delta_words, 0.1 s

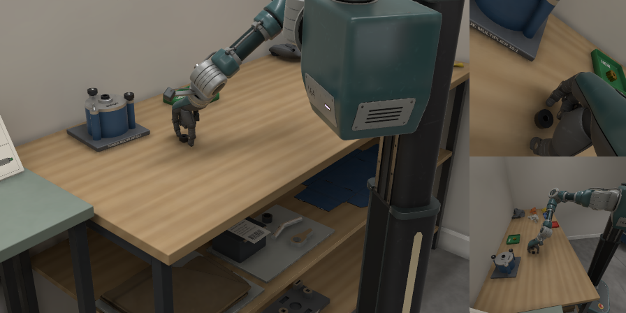R -132 716 1528, 0 100 0, -55 -1 83, 33, tips 15 14 125, 15 80 125, 7 44 74, -10 40 66, -21 39 60. Base. Camera 731, 0 45 89, 100 -1 0

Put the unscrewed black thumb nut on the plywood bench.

R up 2 open 2t500498500i500499500m500500500r500500500l500500500 B500500500
